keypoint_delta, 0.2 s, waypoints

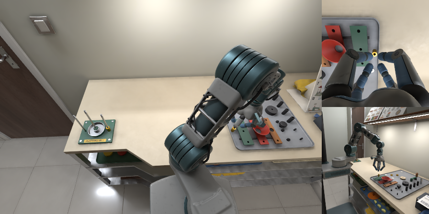R 382 641 411, -1 100 0, -74 0 67, 24, tips 0 -22 157, 22 0 157, 0 21 157, -22 0 157. Base. Head -3 52. Camera 731, 0 78 62, 100 0 0

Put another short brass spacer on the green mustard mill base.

R504504500504500497498500504t500500500i499500500m500500500r500500500 B500500500 E500500
